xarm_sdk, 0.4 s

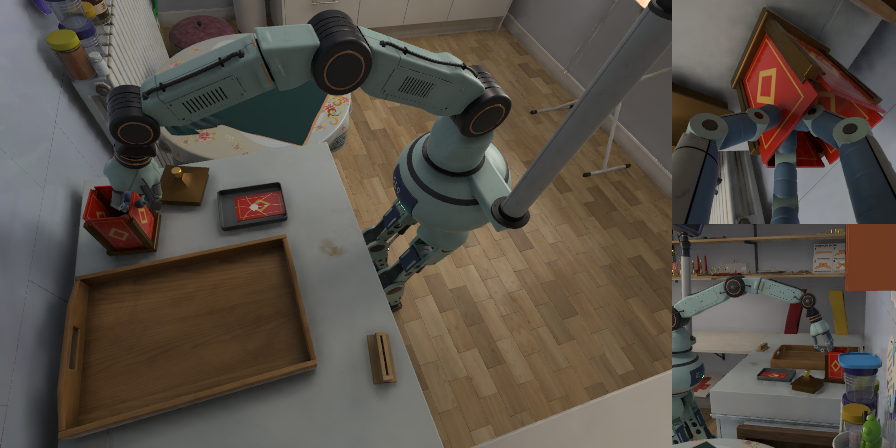R 767 -3 134, 37 -6 -93, 92 -11 38, 3, tips 0 -11 145, 7 6 146, -7 6 145. Base. Camera 509 526 775, -21 -49 -85, -96 28 7
arm.set_servo_cartesian([766.5, -3.1, 134.4, 157.7, 0.9, 82.5])
arm.set_gripper_position(19)
arm.move_thumb(0.0, -11.0, 145.3)
arm.move_index(6.6, 5.8, 145.7)
arm.move_middle(-6.8, 5.9, 145.3)
base.move(0.0, 0.0, 0.0)

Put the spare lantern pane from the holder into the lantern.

arm.set_servo_cartesian([766.5, -3.1, 134.8, 157.6, 0.9, 82.5])
arm.set_gripper_position(139)
arm.move_thumb(0.0, -19.7, 147.2)
arm.move_index(16.5, 9.9, 146.4)
arm.move_middle(-17.1, 10.0, 146.4)
base.move(0.1, 0.0, 0.0)
